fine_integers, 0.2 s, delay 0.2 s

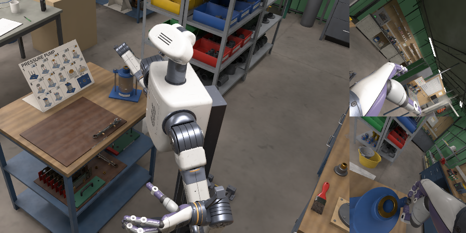R 13 -743 175, -4 7 -100, -90 -43 1, 13, tips 17 27 107, 18 66 108, 6 45 64, -10 42 57, -22 41 51. L 291 476 592, 74 -65 16, -66 -75 3, 96, tips 15 12 123, 21 -106 124, 4 -106 125, -13 -107 122, -28 -104 102. Base. Camera 437 986 1324, -29 -72 -63, -95 29 11
1335,-74255,17470,-26238,16530,1168,1315,1682,2688,10681,1786,6557,10781,637,4450,6373,-994,4229,5684,-2197,4089,5138,29132,47589,59245,16417,-5938,19012,9600,1503,1197,12309,2112,-10565,12424,399,-10618,12530,-1256,-10691,12154,-2815,-10437,10222,0,0,0

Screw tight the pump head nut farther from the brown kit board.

1205,-74350,17569,-29960,8809,1334,1338,1684,2651,10718,1730,6629,10777,637,4391,7355,-991,4053,6385,-2105,3996,5762,29118,47711,59216,16411,-5934,19013,9600,1502,1196,12310,2112,-10563,12425,399,-10616,12531,-1257,-10691,12154,-2816,-10435,10223,6,9,-1
